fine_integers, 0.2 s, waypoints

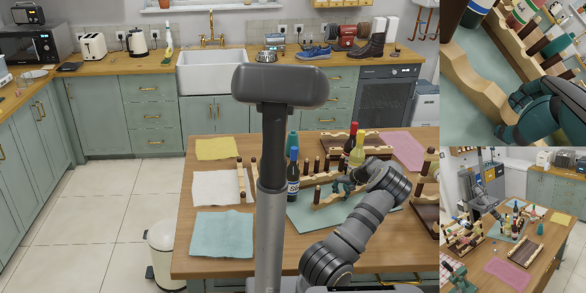R 556 -206 21, 0 0 -100, 89 45 0, 26, tips 13 21 105, 20 59 105, 5 60 105. Base. Camera -539 232 908, 86 2 -51, 0 -100 -4
55637,-20568,2146,16475,26733,-61,2572,1287,2114,10458,1978,5942,10510,541,5951,10478,0,0,0

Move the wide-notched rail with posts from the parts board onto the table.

55640,-20573,2159,16478,26733,-58,1744,1288,2561,10460,1978,5492,10510,541,5505,10478,5,3,0
